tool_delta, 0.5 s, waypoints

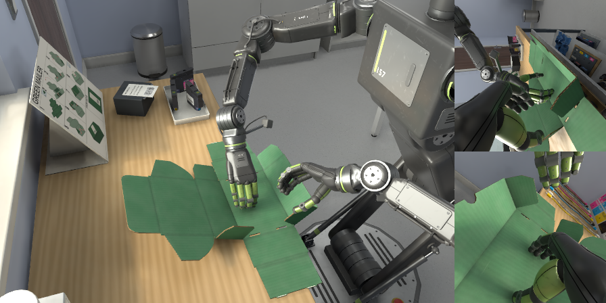R 45 824 749, 0 100 -1, 27 -1 -96, 75, tips 16 0 124, 21 90 125, 5 90 125, -12 91 122, -27 92 108. L 151 718 632, -72 66 -21, 28 1 -96, 46, tips 15 -16 124, 21 -76 125, 4 -76 125, -13 -78 122, -28 -79 109. Base. Camera 1641, -1 66 75, 100 1 0

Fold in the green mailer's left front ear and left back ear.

R501497512500501500498t499503500i500500500m499501501r500500500l499501500 L527499508498483500497t500498500i500501500m500501500r500501500l500500500 B500500500
